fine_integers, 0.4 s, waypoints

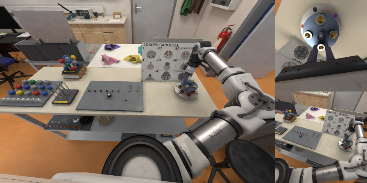R 774 -297 104, 0 0 -100, -86 50 0, 25. Base. Camera 248 6 543, 66 5 -75, 8 -100 0
77386,-29675,10437,15633,-27227,59,2482,0,0,0

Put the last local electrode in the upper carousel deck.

77350,-29705,9853,15636,-27236,63,0,-9,-23,-2
